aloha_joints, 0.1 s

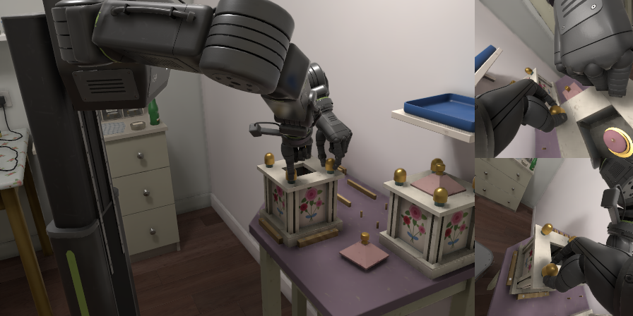R joints 90 39 -121 115 83 -26 -12, 395 -39 176, 0 0 -100, 7 100 0, 10, tips 12 23 104, 13 55 105, 5 37 54, -8 34 49, -18 33 44. L joints 67 33 -90 103 54 -48 24, 488 6 175, 0 0 -100, -60 80 0, 7, tips 20 -26 104, 13 -54 105, 6 -37 53, -8 -34 48, -18 -33 44. Torso joints 850. Base. Camera 352 -877 555, -8 92 -37, 100 6 -6
[1.169, 0.582, -1.574, 1.801, 0.937, -0.830, 0.427, 0.09, 0.020, -0.026, 0.104, 0.013, -0.054, 0.105, 0.006, -0.037, 0.053, -0.008, -0.034, 0.048, -0.018, -0.033, 0.044, 1.571, 0.674, -2.110, 2.009, 1.456, -0.446, -0.204, 0.13, 0.012, 0.023, 0.104, 0.013, 0.055, 0.105, 0.005, 0.037, 0.054, -0.008, 0.034, 0.049, -0.018, 0.033, 0.044, 0.850, 0.000, 0.000, 0.000]

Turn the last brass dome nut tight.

[1.209, 0.582, -1.609, 1.751, 1.119, -0.761, 0.179, 0.00, 0.013, -0.055, 0.090, 0.019, -0.024, 0.089, 0.006, -0.038, 0.052, -0.009, -0.035, 0.048, -0.018, -0.034, 0.043, 1.570, 0.673, -2.111, 2.007, 1.455, -0.446, -0.204, 0.00, 0.015, 0.032, 0.102, 0.014, 0.044, 0.102, 0.005, 0.038, 0.053, -0.008, 0.035, 0.048, -0.018, 0.034, 0.044, 0.851, 0.000, 0.000, 0.000]
